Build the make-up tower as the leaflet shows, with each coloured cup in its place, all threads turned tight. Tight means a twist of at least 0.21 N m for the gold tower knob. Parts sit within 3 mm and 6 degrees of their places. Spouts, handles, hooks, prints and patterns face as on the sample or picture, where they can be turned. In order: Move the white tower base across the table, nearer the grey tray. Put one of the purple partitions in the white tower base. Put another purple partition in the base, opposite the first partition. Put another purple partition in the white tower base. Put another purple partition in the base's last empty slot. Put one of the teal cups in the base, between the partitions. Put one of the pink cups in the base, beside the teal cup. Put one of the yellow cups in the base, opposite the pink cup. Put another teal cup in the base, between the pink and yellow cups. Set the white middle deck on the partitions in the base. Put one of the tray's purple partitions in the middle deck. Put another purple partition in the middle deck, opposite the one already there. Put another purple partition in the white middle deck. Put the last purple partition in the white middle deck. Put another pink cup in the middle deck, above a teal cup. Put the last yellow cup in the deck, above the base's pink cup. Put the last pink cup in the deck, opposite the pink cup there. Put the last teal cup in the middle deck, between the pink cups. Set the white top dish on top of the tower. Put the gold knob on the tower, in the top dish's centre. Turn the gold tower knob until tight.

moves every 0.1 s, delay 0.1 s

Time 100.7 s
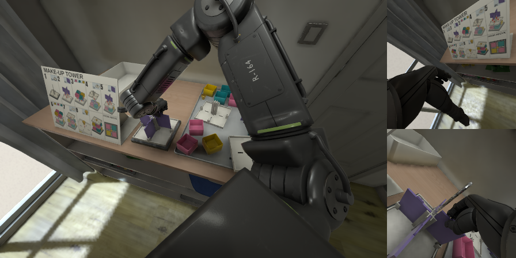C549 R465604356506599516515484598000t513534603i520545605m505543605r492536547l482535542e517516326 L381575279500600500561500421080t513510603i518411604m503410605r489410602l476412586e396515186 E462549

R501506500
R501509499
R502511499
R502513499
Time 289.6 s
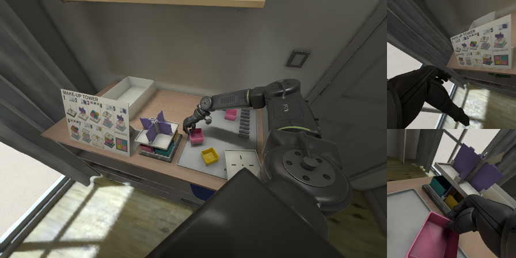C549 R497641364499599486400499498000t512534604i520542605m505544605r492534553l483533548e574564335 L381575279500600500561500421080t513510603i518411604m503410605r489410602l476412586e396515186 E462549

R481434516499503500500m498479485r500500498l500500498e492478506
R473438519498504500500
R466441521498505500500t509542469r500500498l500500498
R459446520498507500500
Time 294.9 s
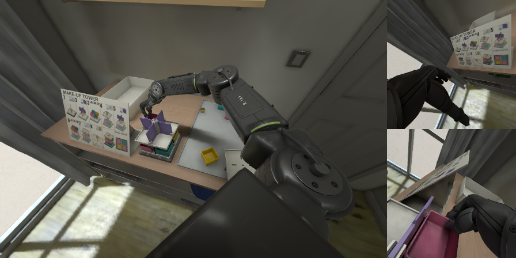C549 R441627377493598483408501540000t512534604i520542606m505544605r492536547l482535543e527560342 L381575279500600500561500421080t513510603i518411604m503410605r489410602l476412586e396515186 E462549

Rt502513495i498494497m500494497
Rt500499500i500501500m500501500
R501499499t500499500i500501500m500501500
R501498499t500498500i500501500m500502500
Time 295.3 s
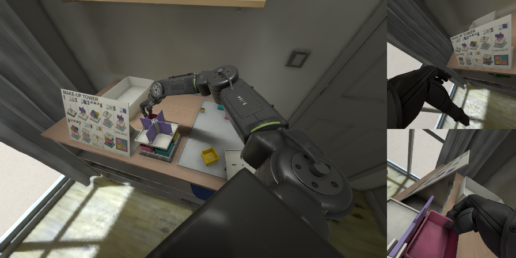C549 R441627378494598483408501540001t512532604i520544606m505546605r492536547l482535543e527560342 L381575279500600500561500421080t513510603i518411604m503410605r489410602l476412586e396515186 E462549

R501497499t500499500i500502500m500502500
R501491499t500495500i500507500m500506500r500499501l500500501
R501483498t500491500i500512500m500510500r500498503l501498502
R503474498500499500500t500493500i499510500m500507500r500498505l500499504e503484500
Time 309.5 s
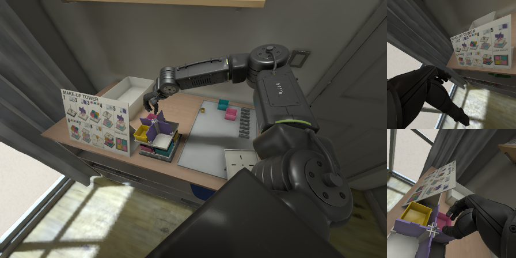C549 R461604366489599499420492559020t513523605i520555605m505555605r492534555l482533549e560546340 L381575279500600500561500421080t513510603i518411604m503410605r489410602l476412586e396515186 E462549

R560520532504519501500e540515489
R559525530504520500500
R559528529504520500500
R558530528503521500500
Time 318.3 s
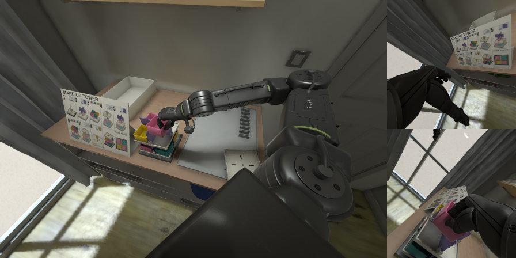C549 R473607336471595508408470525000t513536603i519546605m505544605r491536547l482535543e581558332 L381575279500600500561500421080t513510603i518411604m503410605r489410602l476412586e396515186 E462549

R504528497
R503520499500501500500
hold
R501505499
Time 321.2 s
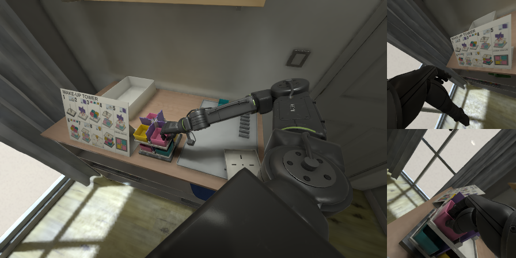C549 R472626340470595508406469514000t513536603i519545605m505544605r491536547l482535543e577565334 L381574279500600500561500421080t513510603i518411604m503410605r489410602l476412586e396515186 E462549

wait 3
R501500499t500521490i498488494m499488493
Rt500499500i500499500m500499500
Ri500501500m500501500
Rt500499499i499502500m500502500
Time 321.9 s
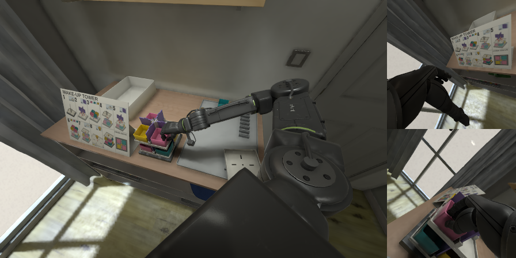C549 R472626340470595508406469514000t513533604i520546605m505545606r491536547l482535543e577565334 L381574279500600500561500421080t513510603i518411604m503410605r489410602l476412586e396515186 E462549

R500499499t500499499i499502499m500502499
R500497499t500498500i499502500m500502500
R500491499t500491501i500509500m500509500r500498502l500499503
R501483500t500490501r500499503
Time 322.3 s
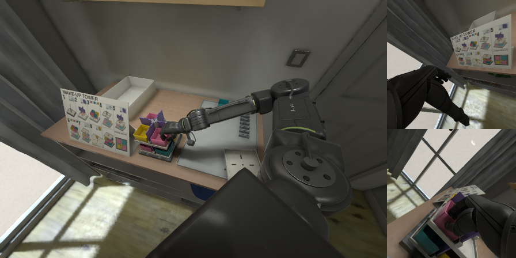C549 R472626340470595508406469514006t513531604i519550605m505549605r491536547l482535543e577565334 L381574279500600500561500421080t513510603i518411604m503410605r489410602l476412586e396515186 E462549

R503473502500503500500t500492501i500506500r500498506l501498505
R505465506500507500500l500499503
R511458516499513500500t500499500r500500503l500500502
R517454527499519499500r500500502l500500501
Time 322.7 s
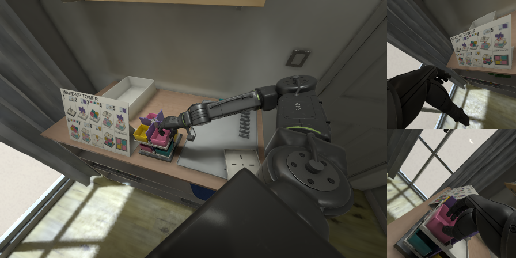C549 R473616342471595510407469520021t513523604i519556605m505556605r491534553l482534548e580561333 L381574279500600500561500421080t513510603i518411604m503410605r489410602l476412586e396515186 E462549

R524458538499523499500r500500502l500500501e519485490
R528464545499525499500
R532475550499525499500l500500501
R534484553499525499500r500500501
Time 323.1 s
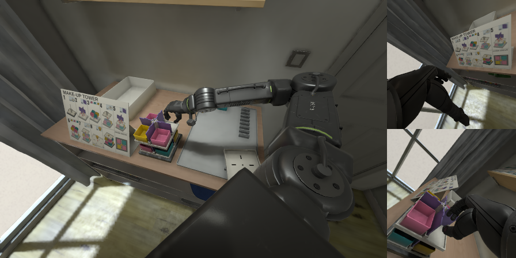C549 R481604356475596516415471544020t513523604i519556605m505556605r491534555l481534549e586558329 L381575279500600500561500421080t513510603i518411604m503410605r489410602l476412586e395515186 E462549

R537492556499526499500l501500501
R538499556499526500500
R540505556499526500500
R541511556500526500500l500499501
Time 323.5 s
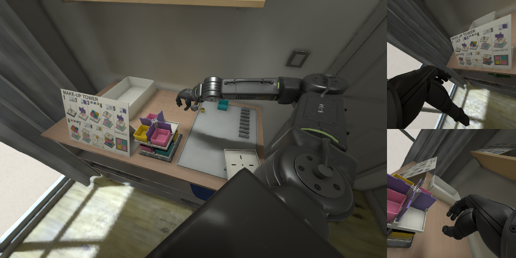C549 R493603374481596520431472567020t513523604i519556605m505556605r491534556l482533549e589558326 L381575279500600500561500421080t513510603i518411604m503410605r489410602l476412586e395515186 E462549

R542515556500526500500
R543519556500526500500
R544522555500526500500
R544523554500526500500
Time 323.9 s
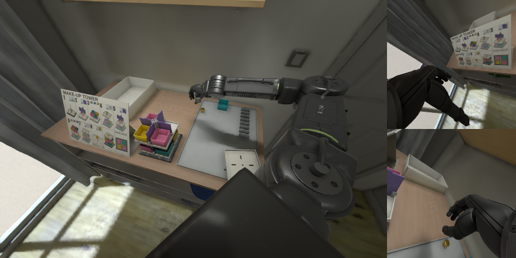C549 R507609392487596524453473584020t513523604i519556605m505556605r491534556l482533550e589559326 L381575279500600500561500421080t513510603i518411604m503410605r489410602l476412586e395515186 E462549

R545524553500526500500e488503510
R546525552500526500500e485503511
R548524550500525500500e484501512
R549523549500525499500e481505512
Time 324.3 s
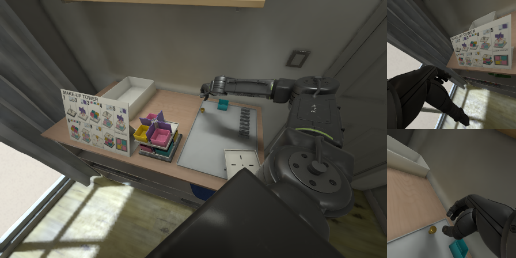C549 R522617410493596525479474594020t513523604i519556605m505556605r491534556l482533550e586560329 L381575279500600500561500421080t513510603i518411604m503410605r489410602l476412586e395515186 E462549

R550521547500526499500e479506513
R551520546499526499500e475508515
R552517543499526500500e475507513
R551513539500524500500
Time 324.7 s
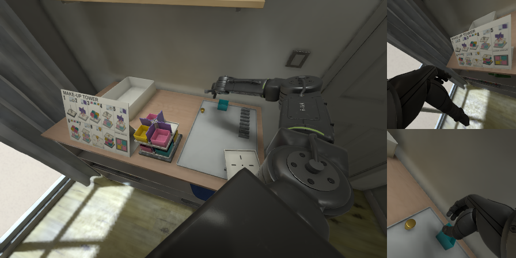C549 R539624425501597524506476597020t513523604i519556605m505556605r491534556l482533550e579562333 L381575279500600500561500421080t513510603i518411604m503410605r489410602l476412586e395515186 E462549

R546509531500521500500
R539507524500518499500
R530505516500513499500
R522504511500510499500
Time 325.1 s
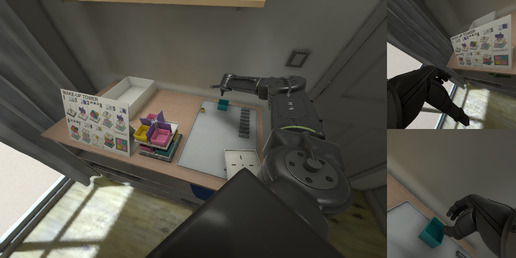C549 R552627434506597523527476593020t513523604i519556605m505556605r491534556l482533550e572564336 L381575279500600500561500421080t513510603i518411604m503410605r489410602l476412586e395515186 E462549

R514502506
hold
hold
hold
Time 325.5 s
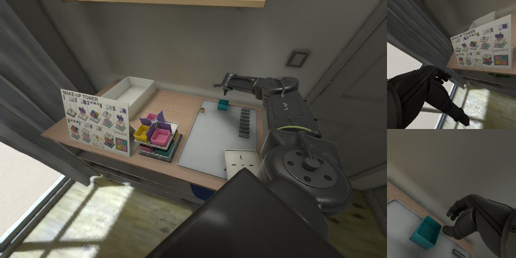C549 R556627436507597523531476592020t513523604i519556605m505556605r491534556l482533550e571565337 L381575279500600500561500421080t513510603i518411604m503410605r489410602l476412586e395515186 E462549

hold
R500501498 L500502498
R500507498e498508501 L500508498e499508502
R500516498e498516501 L500517498e499516502
R500525499e497524501 L500526499e499524502
R499530499e496529501 L500531499e499528503
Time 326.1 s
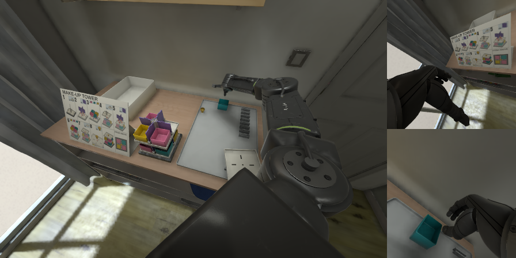C549 R556628436507597523531476592020t513523604i519556605m505556605r491534556l482533550e570567337 L381576279500600500561500421080t513510603i518411604m503410605r489410602l476412586e395516186 E462549

R499530499e497530501 L500531499e499529502
R500528498e498529501 L500529498e500528502
R500527498e499528501 L500527498e500528501
R500525498e499528500 L500526498e500528501
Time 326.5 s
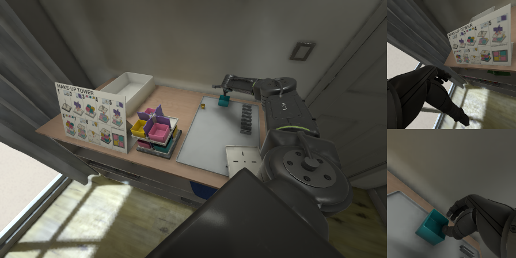C549 R556629436508597523531476592020t513523604i519556605m505556605r491534556l482533550e570567337 L381577279500600500561500421080t513510603i518411604m503410605r489410602l476412586e395517186 E462549

R500520499e500526500 L500521498e501527501
R500512499 L500513499e501518501
hold
hold
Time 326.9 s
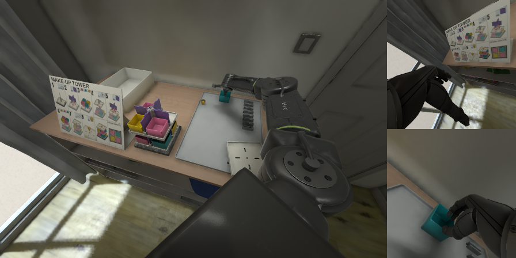C549 R556627436507597523531476592020t513523604i519556605m505556605r491534556l482533550e570565337 L381575279500600500561500421080t513510603i518411604m503410605r489410602l476412586e395515186 E462549

hold
hold
R500505498
R500510498
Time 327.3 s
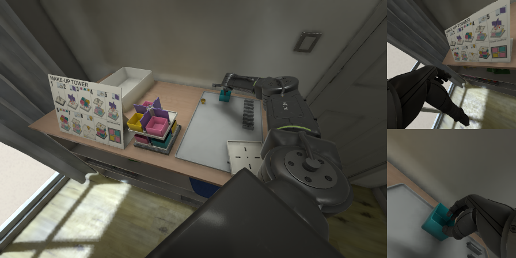C549 R556627436507597523531476592020t513523604i519556605m505556605r491534556l482533550e570565337 L381575279500600500561500421080t513510603i518411604m503410605r489410602l476412586e395515186 E462549

R500515498501500500500
R500517498
R500516498
R501514498
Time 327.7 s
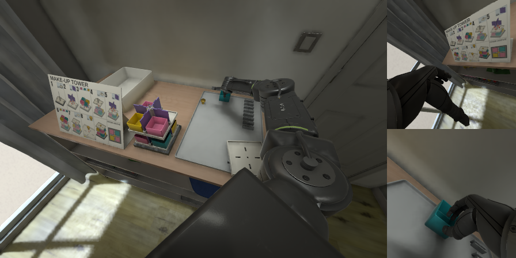C549 R556633436507597523531475592020t513523604i519556605m505556605r491534556l482533550e569568337 L381575279500600500561500421080t513510603i518411604m503410605r489410602l476412586e395515186 E462549

R501509499
hold
hold
hold
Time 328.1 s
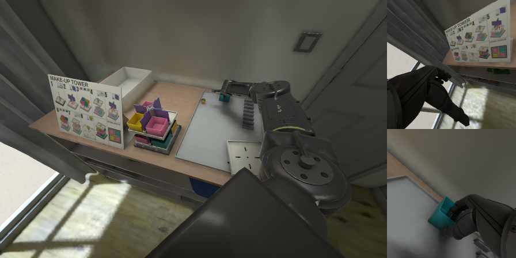C549 R556635436507597524531475592020t513523604i519556605m505556605r491534556l482533550e568569337 L381575279500600500561500421080t513510603i518411604m503410605r489410602l476412586e395515186 E462549

R500499498
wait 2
R500500499t500504500i501497500m500495500
hold
Ri500496500m500495500
Rt500503500i500496500m500495500
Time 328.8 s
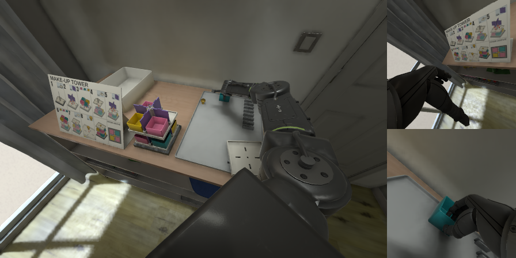C549 R556636436507597524531475592013t513526604i520553605m505551605r491534556l482533550e567569337 L381575279500600500561500421080t513510603i518411604m503410605r489410602l476412586e395515186 E462549

Rt500503500i500496500m500495500
R500499498t500503500i500496500m500495500
Rt500504500i500496500m500495500
R500497498i500496500m500495500
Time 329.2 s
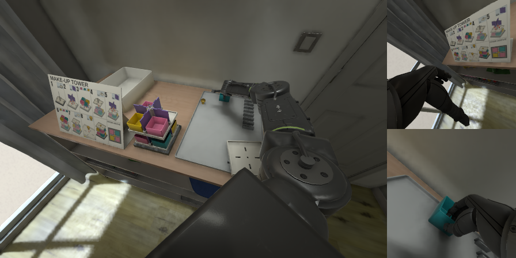C549 R556636436507597524531475592005t513530604i520548605m505546606r491534556l482533550e568569337 L381575279500600500561500421080t513510603i518411604m503410605r489410602l476412586e395515186 E462549

R500489498t500504500i500496500
R500480498t500499500i500495500m500499499
R497475495500496500500i500495500m500500499
R493475489500491500500t501518493i498493497m499491495r500500499l501500499
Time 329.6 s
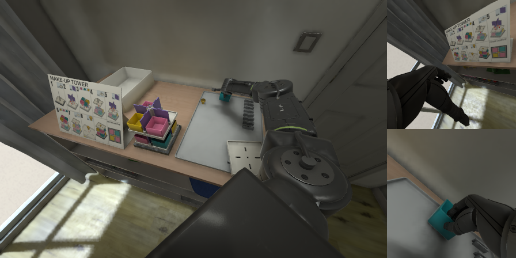C549 R556631435507597524530475592003t513529605i521545606m505544605r491534556l482533550e570567337 L381575279500600500561500421080t513510603i518411604m503410605r489410602l476412586e395515186 E462549

R485475479501485500500t504535481i496486492m498483490r500500497l501500498
R477475469501480501500t508545468i495482488m498477484
R469474460501477501500t507541470i496480487l501500498
R464472455501475501500t505539472i497477486m498480486r500500498l501500498
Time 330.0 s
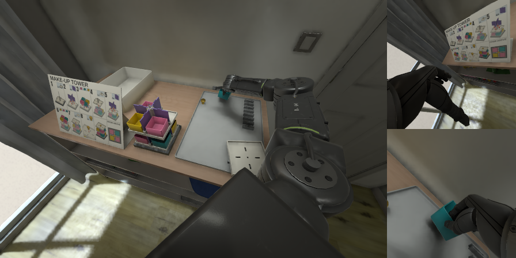C549 R549624428502597525513475596000t516536603i518546605m505541604r492534553l482533548e581562331 L381575279500600500561500421080t513510603i518411604m503410605r489410602l476412586e395515186 E462549

R460472452501474501500t503537473i496475485r500500498
R458471451501474501500r500500498l500500498
R456471450500474501500
R455471451500474501500t502537472r500500498l500500498
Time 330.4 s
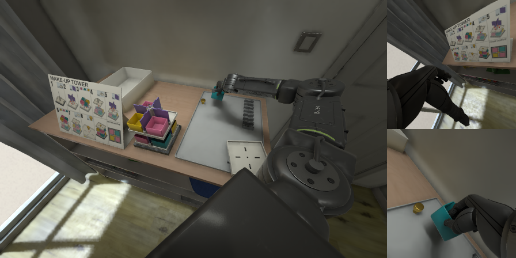C549 R536615413495596526486473595000t516535603i519546605m505540604r492534551l482533546e591560324 L381575279500600500561500421080t513510603i518411604m503410605r489410602l476412586e395515186 E462549

R455472452500474501500
R455474454500474501500
R456476456500474501500t501537473r500501498l500501499
R457477459500474500500
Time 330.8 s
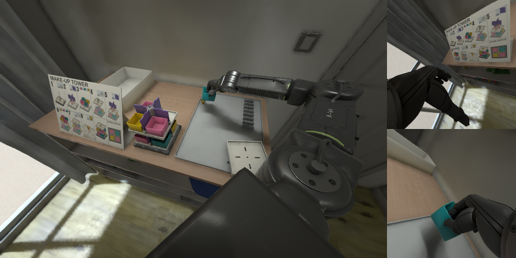C549 R522607398487596524460473587000t516535603i519546605m505541604r492534549l482533545e595559321 L381575279500600500561500421080t513510603i518411604m503410605r489410602l476412586e395515186 E462549

R458479461500474500500
R459481464500474501500
R460483466500474501500
R461485468501474501500t500537473m498482487r500501499l500501499
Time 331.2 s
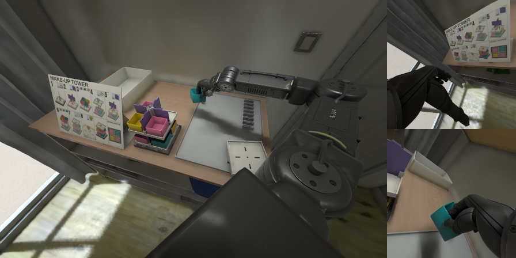C549 R508600387481596520437473573000t516535603i519546605m505541604r492534548l482534544e595558321 L381575279500600500561500421080t513510603i518411604m503410605r489410602l476412586e395515186 E462549

R462488469501474501500
R463489470500474502500e488495511 Le500499501
R463491470500474502500
R464492472500475502500
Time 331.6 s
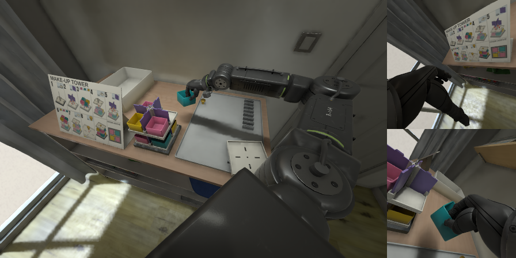C549 R496597377475596514419472552000t516535603i519546605m505541605r492535548l482535543e592557324 L381575279500600500561500421080t513510603i518411604m503410605r489410602l476412586e395515186 E462549

R467495473500477502500
R470497475500480501500
R476498479500485501500
R482498484500489501500t499537474r499501499l500501500
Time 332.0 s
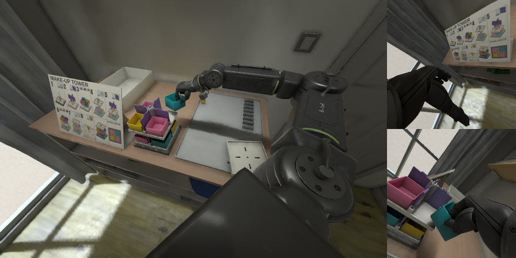C549 R486596369472596508410471531000t516535603i519546605m505541605r492535548l482535543e587557328 L381575279500600500561500421080t513510603i518411604m503410605r489410602l476412586e396515186 E462549

R490498490
hold
R499499497
hold
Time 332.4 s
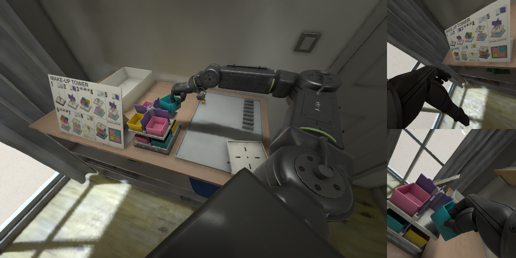C549 R483596367471595506408470527000t515535603i519546605m505541605r491536547l481536543e585557329 L381575279500600500561500421080t513510603i518411604m503410605r489410602l476412586e395515186 E462549

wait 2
R500499499501496499500
R500499499502493499500
R500500499504487498500t498537474m498482488
R500500499505483497500
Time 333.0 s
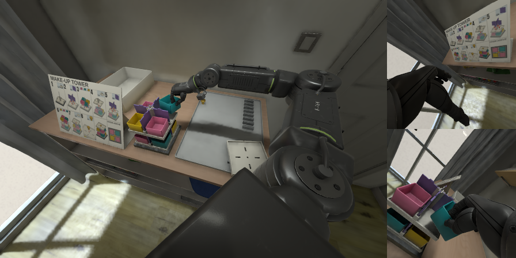C549 R483596367471596506407471522000t515535603i519546605m505541605r491536547l481536543e585557330 L381575279500600500561500421080t513510603i518411604m503410605r489410602l476412586e395515186 E462549

R499500499506480497500
R499499499506479497500
R499499499505482498500i495477486m498480486
R500499499504487499500
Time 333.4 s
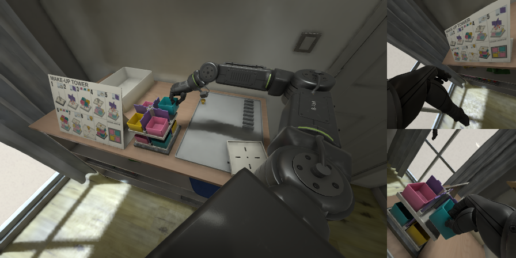C549 R483596367473596506404473500000t513535603i519545605m505543606r491536547l481536543e582557332 L381575279500600500561500421080t513510603i518411604m503410605r489410602l476412586e396515186 E462549

R500499499m497479484
hold
hold
R500499499500499500500
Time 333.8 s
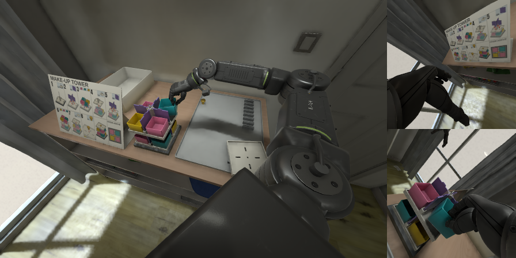C549 R483596367473596506404474491000t512535603i519544605m506543606r491536547l481536543e581558332 L381575279500600500561500421080t513510603i518411604m503410605r489410602l476412586e396515186 E462549

hold
hold
Rt502536475i495479487m497476483
R501499498
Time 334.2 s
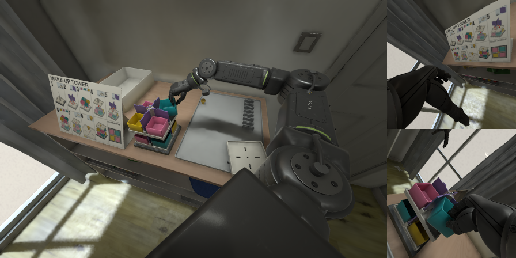C549 R482596367473596506404474490000t511535603i519544604m506544606r491536547l481536543e580558332 L381575279500600500561500421080t513510603i518411604m503410605r489410602l476412586e396515186 E462549

R501499498500502500500
R501500498500504501500
R501500498501508503500
R502500498501513504500
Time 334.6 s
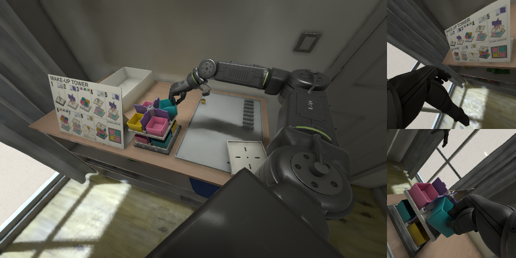C549 R483596367473596506404474493000t511535603i519544604m505544606r491536547l481536543e582558332 L381575279500600500561500421080t513510603i518411604m503410605r489410602l476412586e396515186 E462549

R502500497501517506500
R502500497501519506500t504535476i495480488m497475481
R501500496501519507500
R501500496502519507500t511533478i496483489m497473479
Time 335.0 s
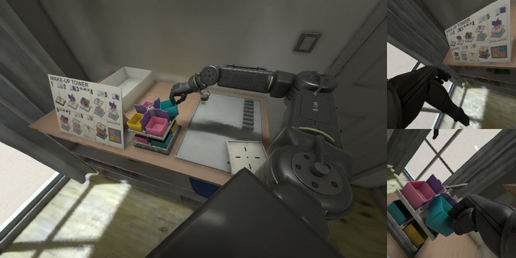C549 R483597367470594513406468510000t503538601i519540603m506545607r491536547l481536543e586558329 L381575279500600500561500421080t513510603i518411604m503410605r489410602l476412586e395515186 E462549

R500499495502516506500t516528482i496487491
R500499495502512505500t521526482i499495498m497479485
R500499497501508504500t521523484i500501502
hold
